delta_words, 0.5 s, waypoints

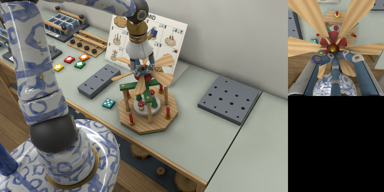R -60 627 720, -3 100 4, 42 5 -91, 1, tips 0 -6 146, 11 6 146, -7 2 146. Base. Camera 879, -6 72 69, 100 8 0

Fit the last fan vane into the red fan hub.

R left 2 up 2 ccw 1 tipright 2 close 1t500508496i489493494m511495493 B500500500
